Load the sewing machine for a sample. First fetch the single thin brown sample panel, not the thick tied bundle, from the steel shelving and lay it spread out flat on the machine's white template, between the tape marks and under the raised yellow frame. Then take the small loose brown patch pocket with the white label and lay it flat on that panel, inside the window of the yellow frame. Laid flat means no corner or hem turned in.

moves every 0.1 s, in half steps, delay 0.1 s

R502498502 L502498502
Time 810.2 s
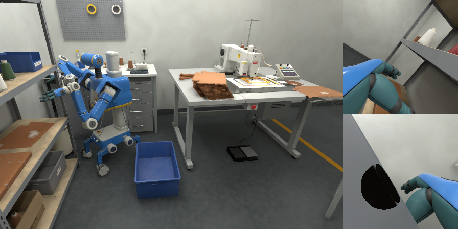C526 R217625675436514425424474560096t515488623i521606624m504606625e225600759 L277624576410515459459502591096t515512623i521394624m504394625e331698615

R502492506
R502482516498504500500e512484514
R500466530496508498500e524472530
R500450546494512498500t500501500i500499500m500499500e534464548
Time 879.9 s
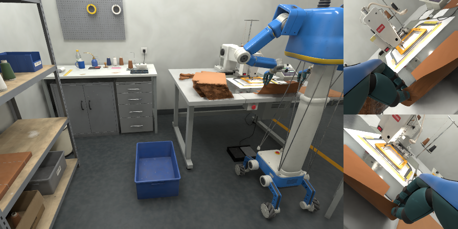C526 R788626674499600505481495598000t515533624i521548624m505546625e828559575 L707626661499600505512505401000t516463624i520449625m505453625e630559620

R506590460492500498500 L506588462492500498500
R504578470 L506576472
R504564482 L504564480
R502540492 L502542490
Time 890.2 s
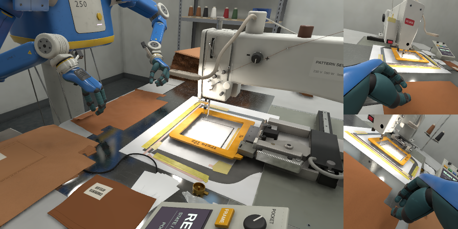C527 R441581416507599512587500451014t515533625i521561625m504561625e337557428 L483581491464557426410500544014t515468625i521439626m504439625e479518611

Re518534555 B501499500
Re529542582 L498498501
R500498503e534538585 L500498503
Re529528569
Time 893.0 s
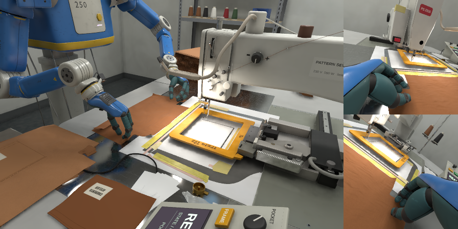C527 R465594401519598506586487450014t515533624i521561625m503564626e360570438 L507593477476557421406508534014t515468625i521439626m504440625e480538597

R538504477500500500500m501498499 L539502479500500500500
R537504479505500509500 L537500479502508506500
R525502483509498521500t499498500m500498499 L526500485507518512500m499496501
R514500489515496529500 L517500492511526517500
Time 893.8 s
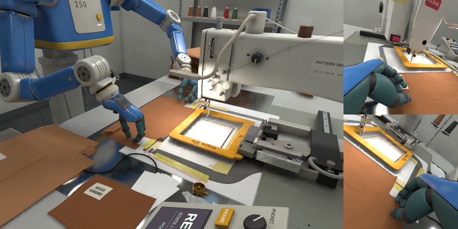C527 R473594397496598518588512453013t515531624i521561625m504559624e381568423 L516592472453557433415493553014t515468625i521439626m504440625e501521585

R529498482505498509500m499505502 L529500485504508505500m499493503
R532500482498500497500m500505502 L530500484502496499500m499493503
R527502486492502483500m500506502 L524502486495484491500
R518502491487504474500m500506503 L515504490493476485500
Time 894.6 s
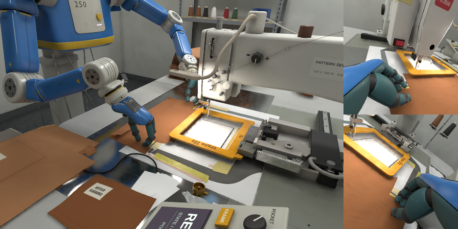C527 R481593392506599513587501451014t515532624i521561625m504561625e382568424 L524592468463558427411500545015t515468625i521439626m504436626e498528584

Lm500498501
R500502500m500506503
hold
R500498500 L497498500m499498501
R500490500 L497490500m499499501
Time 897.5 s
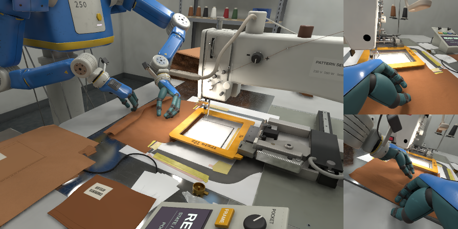C527 R461593452524588541587499451014t515532624i521561625m504561625e345567451 L495593435469571436410501544014t515468625i521439626m504440625e507528550

R479504509m500500501
Lm499497502
hold
Rm500500501 Lm499496502
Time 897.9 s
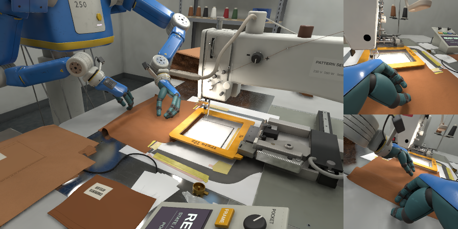C527 R458593454524588541587499452014t515532624i521561625m504561625e343566452 L495592435469571436410501544014t515468625i521439626m504440625e507528550

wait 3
R498496501 L498500501
R498488501 L501494502m499495502
R499470498 L501482502
R504456489498500501500 L503472508
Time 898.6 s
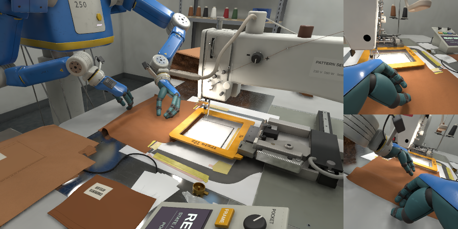C527 R458592454523588541587500452014t515532624i521561625m504561626e343566452 L495592435469571436410500544015t515468625i521439626m504437626e508528550

R515460458492500503500m500500499 L517472528497500502500m500501500
R528474426489500506500 L533480551494500502500m501503499
R539488401485500510500 L545488566492500503500e497482577
R544494391483500508500 L546492571491502505500m500502499e492482577
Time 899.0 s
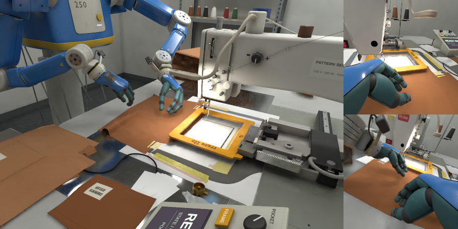C527 R461586444520591537587500452014t515532624i521561625m504561625e352569442 L499588441469569435410500543015t515468625i521439626m504437626e508524560

R544498388482500509500 L549494571491502505500e487486577
R541500388482500509500 L547496572491500505500e480492577
R541500388482500509500 L547496572491500505500e476494573
R541500391483502508500 L546496571491500505500e472496568
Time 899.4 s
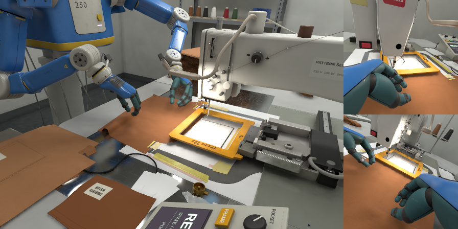C527 R469586422514596526588500452014t515532624i521561625m504561625e364568427 L509587454466564431410500544014t515468625i521439626m504438626e505522575

R542498392483502508500 L546496571490500503500e470498565
R539498398483500508500 L543496568491500502500e468504559
R531498417485500507500 L535496554494500502500
R521500440488500504500 L525496539495500504500
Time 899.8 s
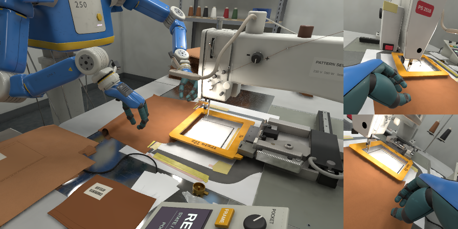C527 R477587401508598516587501451014t515532624i521561625m504561625e374565415 L518586467465559428410500544014t515468625i521439626m504438626e500522586

R511498469 L511496520
hold
hold
L499496498
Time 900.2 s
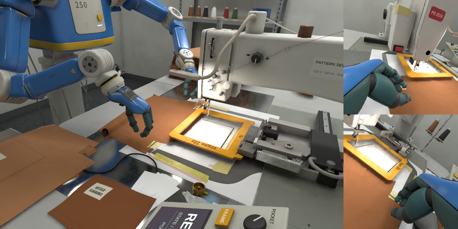C527 R479587395507599512587500451014t515532624i521561625m504561625e376564413 L521586471464558427410500544014t515468625i521439626m504438626e498522589

hold
hold
hold
R498498504 L498498504 B501499500
R497498510 L497498510 B502496500
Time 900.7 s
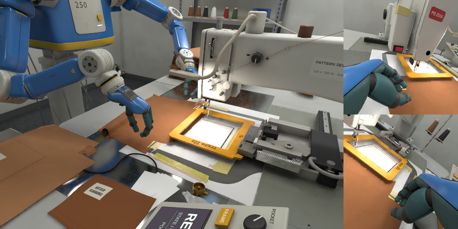C527 R479587395507599512587500451014t515532624i521561625m504561625e376564413 L521586471464558427410500544014t515468625i521439626m504438626e498522588

R498498517 L498498517 B503493500
R498500520 L496496518 B504490500
R496500521 L496496521 B506489501
R496500524 L499496524 B507488501
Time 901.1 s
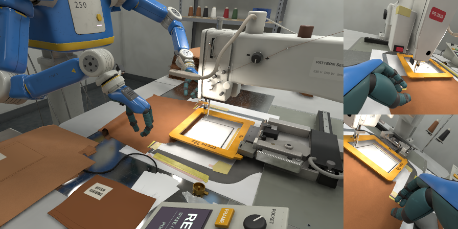C527 R479587395507599512587500451014t515532624i521561625m504561625e376565411 L521586471464557427410500544014t515468625i521439626m504438626e496521587

R497498528 L500498528 B507487501
R499498531 L498500530 B506487500
R498496530 L498498530 B505488500
R496496524 L499496524 B505490500
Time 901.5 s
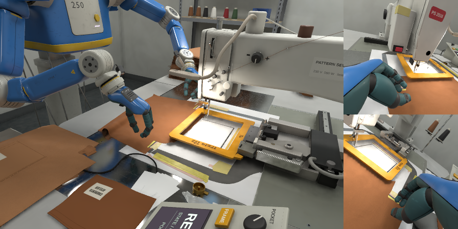C527 R479587395507599512587500452014t515532624i521561625m504561625e375566408 L521586470464558427410500544014t515468625i521439626m504438626e493521586

R498496520 L498496520 B504492501
R500498516 L498496514 B503495501
L499498508
hold
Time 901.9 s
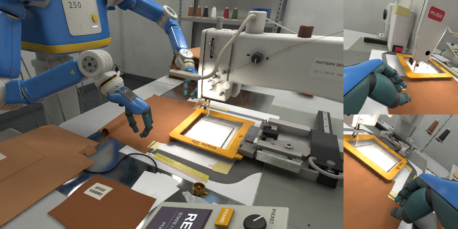C527 R479587394507599512588500452014t515532624i521561625m504561625e376567406 L521586470464558427410500544014t515468625i521439626m504438626e491521585

R498496504
hold
hold
hold
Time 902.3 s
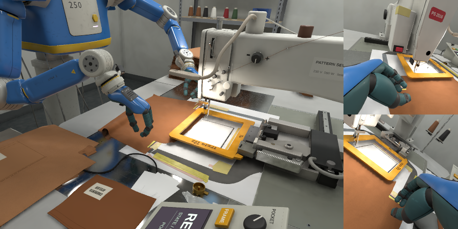C527 R479587395507599512588500452014t515532624i521561625m504561625e376567406 L521586471464557427410500544014t515468625i521439626m504438626e491521585

R496504498 L498502497
R496512498 L498510497
R495524497 L496522495
R496530495500502500500 L497528492
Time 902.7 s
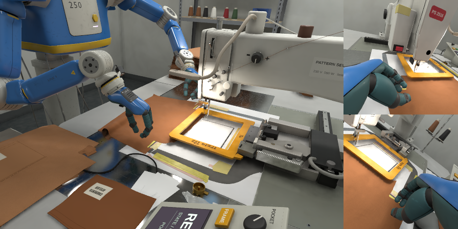C527 R479589395507599512588500452014t515532624i521561625m504561625e375567407 L521588471464558427410500544014t515468625i521439626m504438626e491523585

R505528491 L506526488499502498500
R516522485 L516518482
R529510479 L531510478
R539504475 L540504473
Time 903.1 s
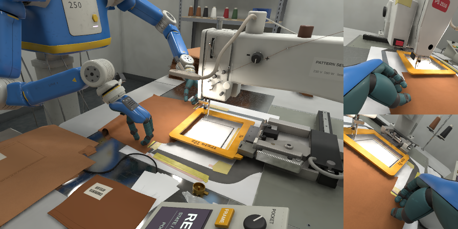C527 R481594393507599512587500451013t515532624i521561625m504559624e377567407 L523592468463557426411501545014t515468625i521439626m504440625e491528581

R546502471 L547502473m500498501
R548502470m500503502 L547502473
R548502470m500504502 L547500473m500496502
R546502471 L547500473m500495502
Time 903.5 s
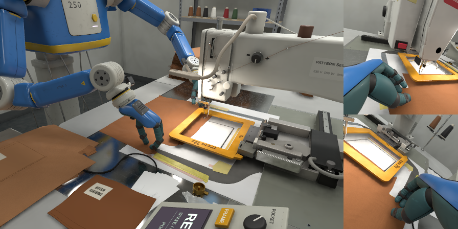C527 R489594388507599512587500451013t515532624i521561625m504559624e386565403 L531593463463557426411501545013t515468625i521439626m504442624e496528573

R546502471m500506503 L547500473
R546502471 L546500471m500495502
R546502471m500506503 L544500472
R543502474m500507503 L543500474m500495502
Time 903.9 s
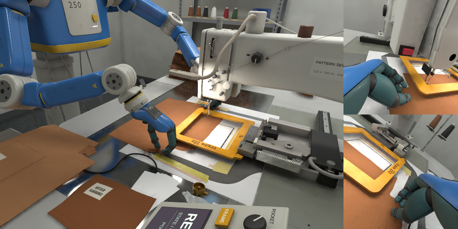C527 R498594382507599512587500451013t515532624i521561625m504559624e394562401 L540592458463557426411501545014t515468625i521439626m504439625e501527566

R534502478 L535502480
R523502484m499507503 L526502485m499496502
R513504490m499507503 L514500492
Rm499507503
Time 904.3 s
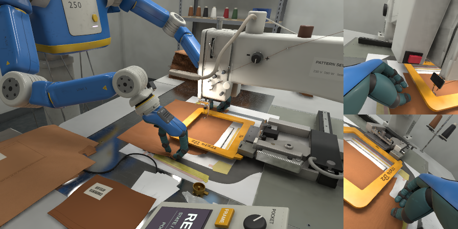C527 R505593378507599512587500451014t515532624i521561625m504560625e400560399 L547592454463557426411501545014t515468625i521439626m505439625e503527560

R499504498
Rm500507503 Lm499496501
hold
R499500498 L500498500
R499492498 L500490500
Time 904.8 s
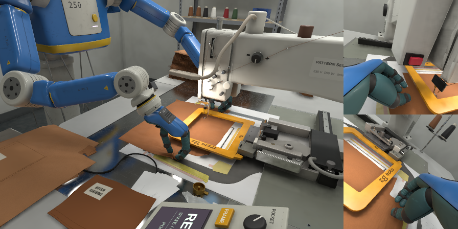C527 R505593378507599512587499451014t515532624i521561625m504562626e400560399 L547592454464557426411501545014t515468625i521439626m504438625e503527560

R489486506 L489484506
R471484518 L470480516m501500500
R460492527m500498499 L459490525m501503499
R465508523m500495498 L463508524500500500500
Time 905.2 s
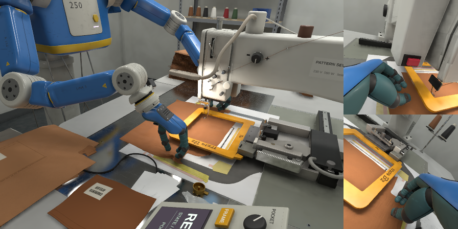C527 R501592381507599512587500451017t515532624i521561625m504567628e396562400 L543590456464557427411500545015t515468625i521439626m504436626e502525565

R486516508m500495498 L485518510m500503499
R514514492 L511514491
R534506481m500498499 L531504481
R540504476 L538502477
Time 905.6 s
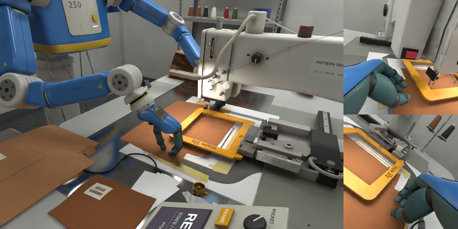C527 R502594381507599512587500451012t515532624i521561625m504558624e397562400 L544593456464557426411500545013t515468625i521439626m504441624e501527564

R540502476m500503501 L537500479m500497502e511508463
R538502477m500504502 L535500480
R534502481 L530500484m500495502
R526502485m500504502 L524500486m499495502
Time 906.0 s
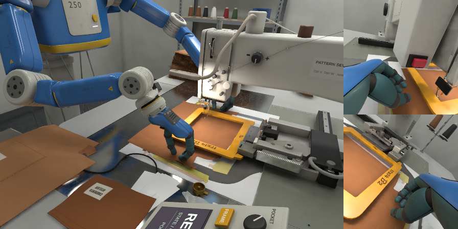C527 R509594377507599512587500451013t515532624i521561625m504559624e404558399 L550592452463557427411500545013t515468625i521439626m505440625e503528557

R517502489m500505502 L515502490
Lm499495502
hold
Rm499505502
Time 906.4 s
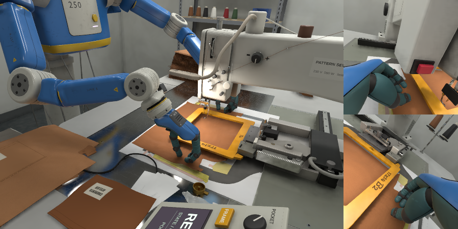C527 R512594375507599512587500451013t515532624i521561625m504560625e406557398 L552592451463557426411500545014t515468625i521439626m504440625e504528555

Rm499505503 Lm499495502
L500502497m499494502
R503504498m500506503 L503502498
R509504495 L508502494m500494502
R517504489 L515502490
R524504486 L520502487
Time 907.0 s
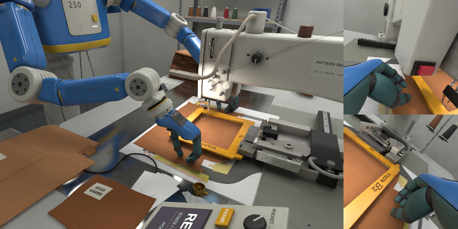C527 R513593375507599512587500451014t515532624i521561625m504561625e408556398 L554592450463557426411500545015t515468625i521439626m504437625e504528554

R528504483 L524502486
R526504485m500506502 L524502486m500497502
R520504487 L518502488
R515504490m500506502 L512502493
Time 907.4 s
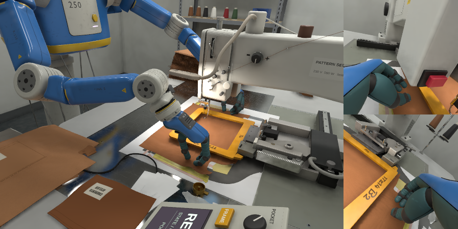C527 R518594372507599512587500451014t515532624i521561625m504561625e413554397 L558592448463557426411500545015t515468625i521439626m505438626e505528549

L506502495m499498502
Lm499497501
Rm499506503 Lm499497501
hold
hold
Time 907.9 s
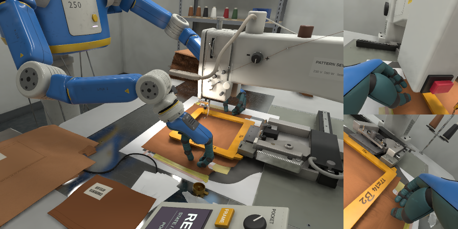C527 R519593371507599512587499451014t515532624i521561625m504562626e414553397 L559592447464557426411500545014t515468625i521439626m504439626e506529547

hold
R499498498 Lm499497501
R500490497t500499500i500501500m500506502
R505474496502502496500
R511462494500502490500t500497500i500503500m500505500
R521466491499504480500t500497500i500503500m500499498
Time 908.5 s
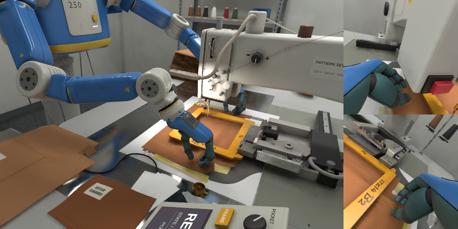C527 R520591371509599512587499450018t515532624i521562625m504568628e414553397 L559592447463557426411500545014t515468625i521439626m504439625e506529547

R533476490499508470500t500495500i500505500m500500498
R540488486500510464500
R542490485499510463500t500495500i500505500m500503499
R543490486499510463500 Lm500496502
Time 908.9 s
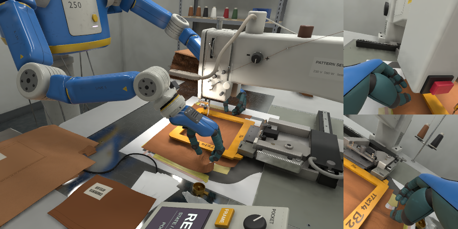C527 R527586368528595510582482446025t515527624i521567625m504568625e413554399 L559592447463557426411500545014t515468625i521439626m504439625e506529547

R543490486499510463500t500495500i500505500m500505500
R543490486499510463500
R542492485499508463500t500495500i500504500m500504500 Lm500495502
R537500491498508468500 Lm500495501
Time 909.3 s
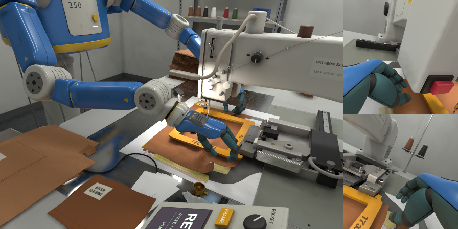C527 R536584365551586507572462441035t515522624i521572625m504573625e416555403 L559592447464557426411500545014t515468625i521439626m504439625e506528547

R531508494499506476500
R520512499499504486500i500501500
R512512498
R503508500
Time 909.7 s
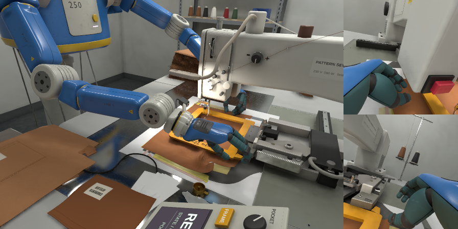C527 R542586364563577504563452440040t515519624i521574625m504574625e419555405 L559592447463557427411500545014t515468625i521439626m505438625e506529547

Lm499496502
Lm499497502
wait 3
Lm499497501
R500498500
hold
hold
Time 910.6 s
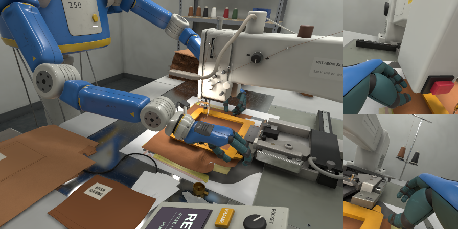C527 R543587364563577504563451440040t515519624i521574625m504574625e419555406 L559592447464557426411500545014t515468625i521439626m504438625e506528547

R501502502
R502508503
R504518505
R507524505 Lm499498502
R513520500
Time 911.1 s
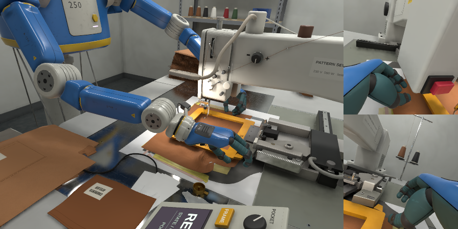C527 R543589365563577504563451440040t515519624i521574625m504574625e421554406 L559592447464557426411500545014t515468625i521439626m504438625e506529547

R518512494 L500504500
R521508488t500499500 L503504498m500498501
R526508485 L508504494
R527508486t499498500 L514504492
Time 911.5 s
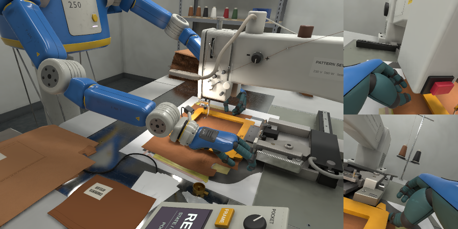C527 R547591364563577504563451440038t516521624i521574625m504574625e426549404 L560592447464557426411501545014t515468625i521439626m504439626e506529546

R524504486 L517504489m500497501
R517504486t498496501 L514502492m500496501
R511504488 L511502494
R504504492
